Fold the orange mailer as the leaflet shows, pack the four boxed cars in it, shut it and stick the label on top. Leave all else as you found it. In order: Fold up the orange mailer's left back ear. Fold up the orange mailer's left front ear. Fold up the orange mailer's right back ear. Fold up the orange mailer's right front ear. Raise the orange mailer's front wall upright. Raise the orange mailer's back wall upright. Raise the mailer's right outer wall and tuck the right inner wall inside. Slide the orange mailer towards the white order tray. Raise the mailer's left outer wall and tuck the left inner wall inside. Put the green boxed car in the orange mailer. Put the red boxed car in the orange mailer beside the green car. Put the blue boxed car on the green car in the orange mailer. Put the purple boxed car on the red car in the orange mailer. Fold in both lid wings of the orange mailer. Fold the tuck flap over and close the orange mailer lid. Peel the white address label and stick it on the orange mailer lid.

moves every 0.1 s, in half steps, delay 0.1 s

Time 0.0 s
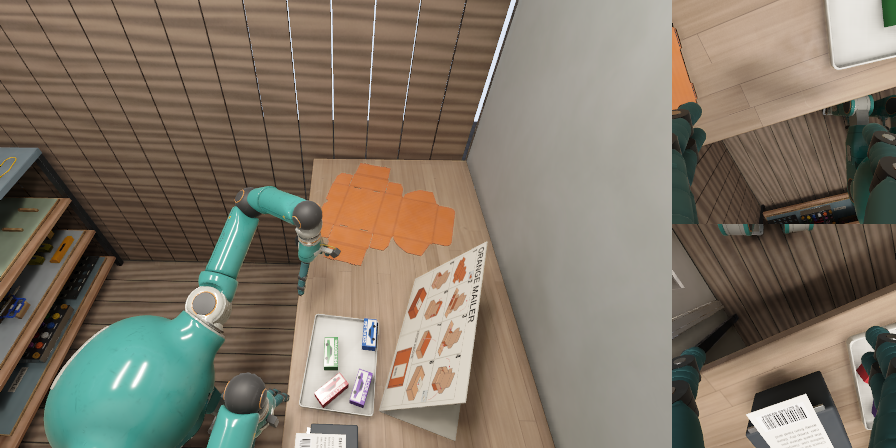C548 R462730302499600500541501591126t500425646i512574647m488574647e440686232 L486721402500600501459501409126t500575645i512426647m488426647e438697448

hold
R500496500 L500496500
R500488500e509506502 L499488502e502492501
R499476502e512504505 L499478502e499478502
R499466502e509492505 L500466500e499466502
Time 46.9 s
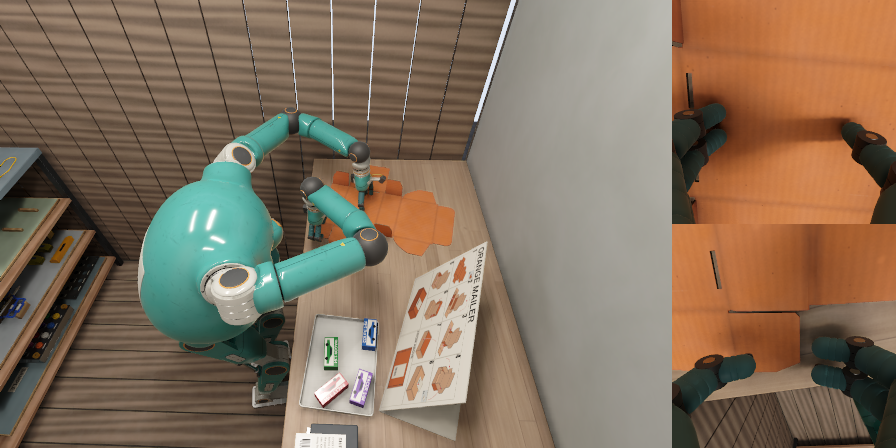C548 R489749461507599513473514405040t500470630i512528631m488528631e523680390 L530749500515599500475503403095t500557645i512445646m488444646e462689544

R506534502
R506520508 Lt500493502m500517503
R507510516 Lt500492502
R509510521
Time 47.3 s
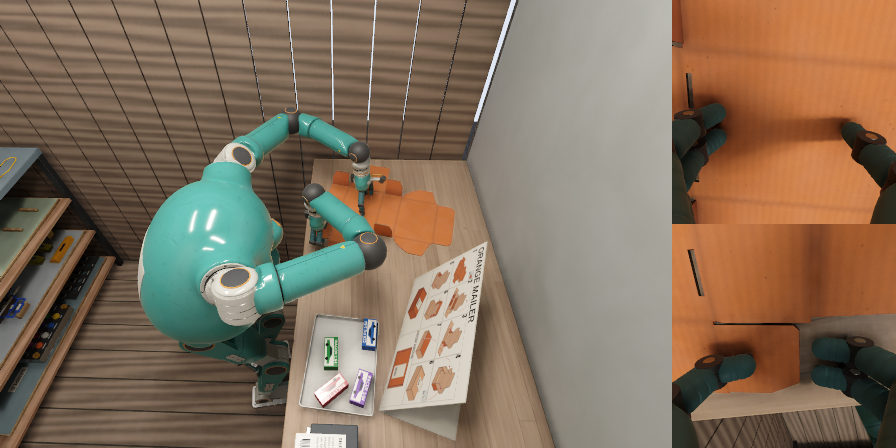C548 R489754462507599512473514405040t500470630i512528630m488528630e522683391 L530749499515599500475503403095t500556646i512445646m488444647e462689544

R509510521 Lt500493501m500518502
R508506518m500501502
R507502514501500498500i500500501
R505498510 Lt500493500m500519501
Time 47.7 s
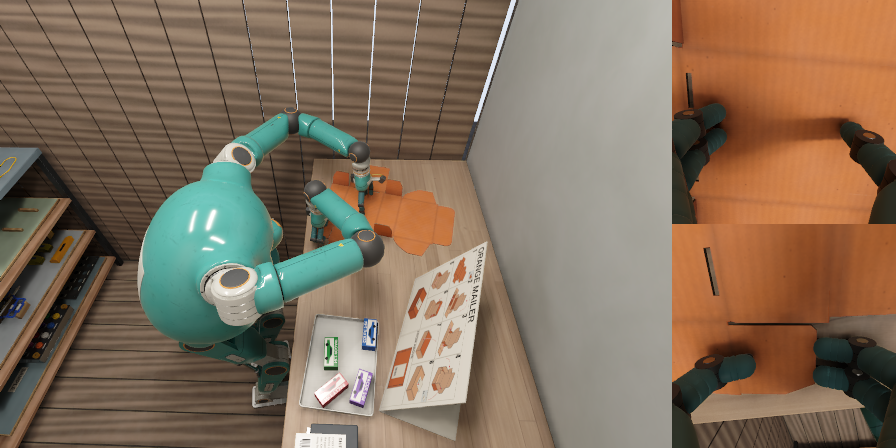C548 R490754464507599512473513405043t500470630i512530631m488530630e521683393 L530749499515599500475503403095t500556646i512445646m488444647e462689544

R506492508i500497500m500497501e499486502
R506486508i500496500
R505480510i500495499m500495500
R505474512i500494498m500494499
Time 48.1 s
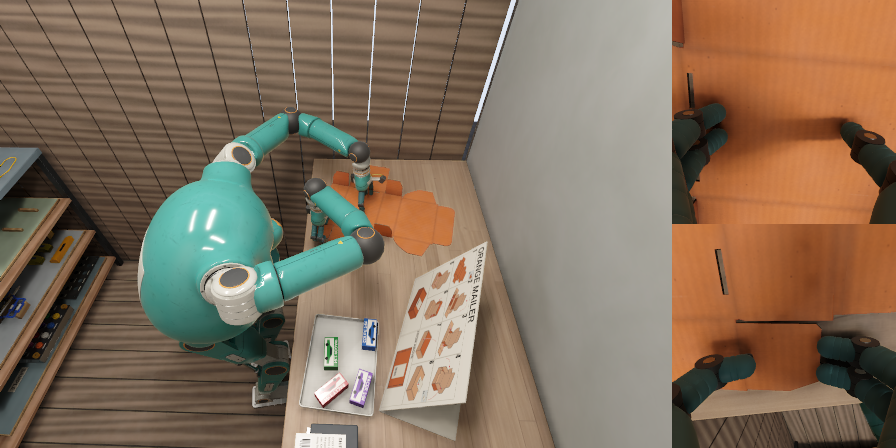C548 R490751465507599512473513405044t500470630i512532632m488532632e521680393 L530749500515599500475504403094t500556646i512445646m488444647e462689544

R507470516i500493498m500493499
R509468523i500492498m500492498
R511466530i500491498m500491498 Lm500519500
R514468539i500491497m500491497
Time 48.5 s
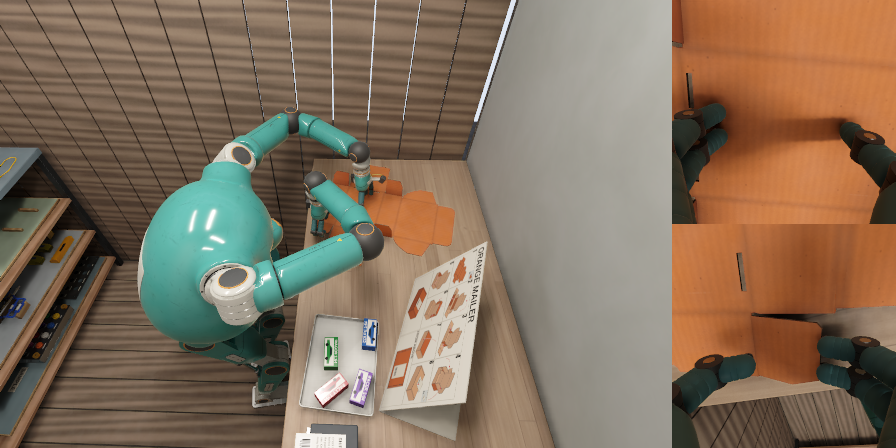C548 R491744468507599512473513405044t500470630i512531632m488532632e520676395 L530749500515599500475504403093t500555645i512445646m488445647e462689544

R516474546i500491497m500491497
R519484551i500492498m500491498 Lt500496501
R520496554 Lm500516501
R520508554m500497502 Lm500515501
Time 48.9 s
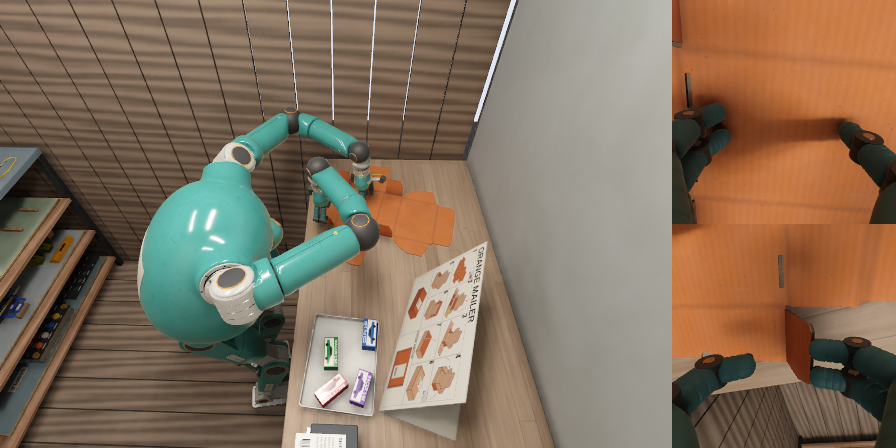C548 R494738476507599512473513405035t500470630i512522627m488523627e517674401 L530749500515599500474503403091t500555646i512445646m488448646e462689544

R518518553i500502503m500501504 Lt500496500
R515528547i500505504m500504505 Lm500513501
R513536540i500507504m500508505 Lm500513502
R513536535i500506502m500507503 Lt500496501m500512502
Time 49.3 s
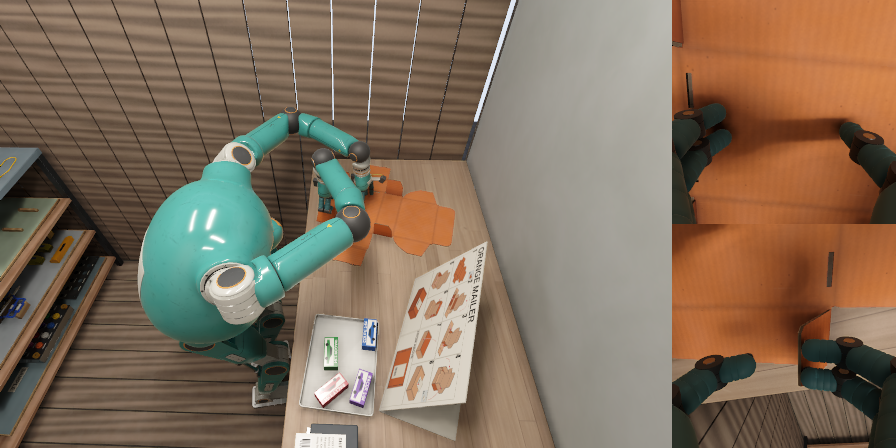C548 R497743488507599512473513405036t500471630i512524630m488524631e511677408 L530749500515599500474504403092t500555645i512445646m488448646e462689544

R509536526i500504500m500506501 Lt500497501m500512502
R506534518 Lm500511502
R505530512
R505522507m500502500 Lm500510502
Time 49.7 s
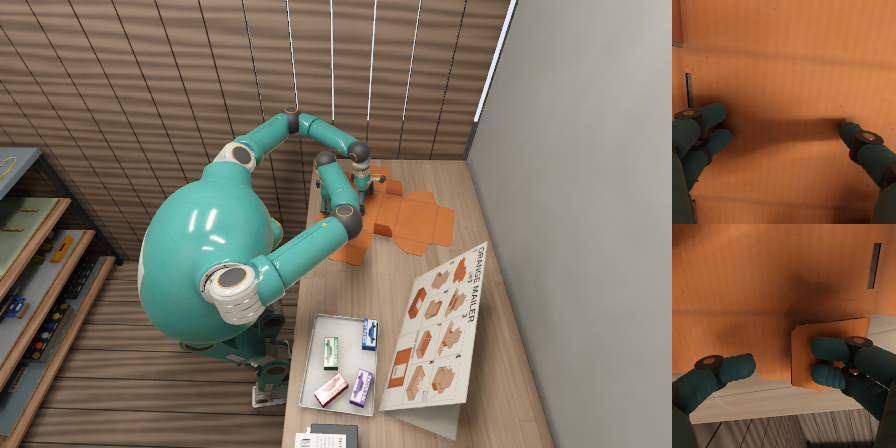C548 R498750492507599512473514405040t500470630i512528631m488529631e508681412 L530749500515599500474504403091t500555646i512445646m488448646e462689544

R503512503 Lt500498500
Lt500498501m500509503
R502502501 Lt500499501
Lm500508502
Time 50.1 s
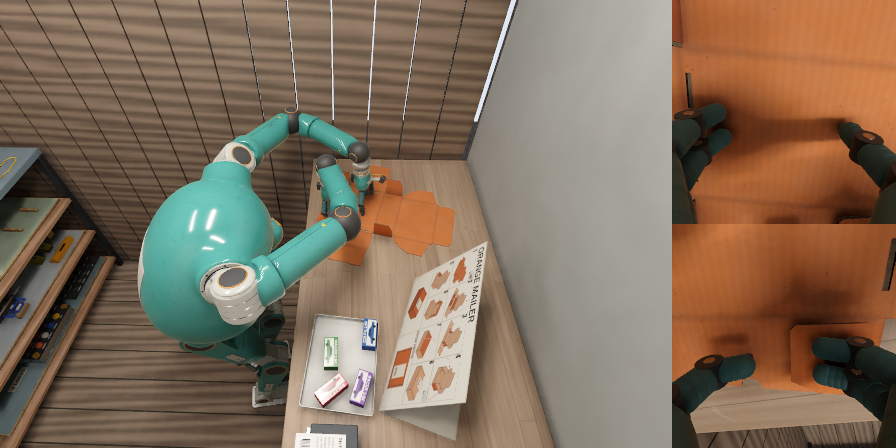C548 R498751492507599513473514405041t500470630i512528630m488529631e508682412 L530749500515599500475504403091t500555646i512445646m488448647e462689544

R501490498t500506500i500495500m500495500 Lm500507502
R501472493
R497456479i500495500m500494499 Lt500501500m500506501
R490452462i500495500m500494499
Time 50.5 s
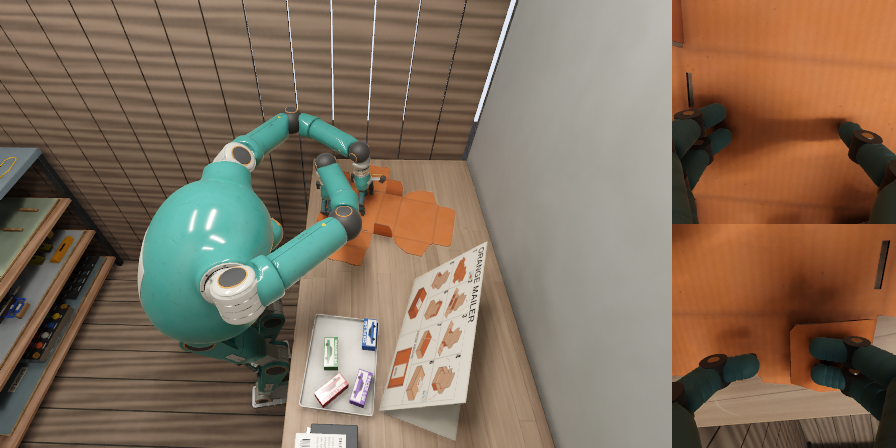C548 R498746490508599513473514405031t500476630i512523630m488525631e510679410 L530749500515599500475504403091t500555646i512445646m488448647e462689544

R488464458495500496500t500501500i500495500m500494500 Lm500505501
R490490465489500485500t500502500i500495500m500495500 Lm500504501
R491508474483502477500t500503500i500495500m500495500
R490512478482504474500t500504500i500495500m500495500 Lm500503501
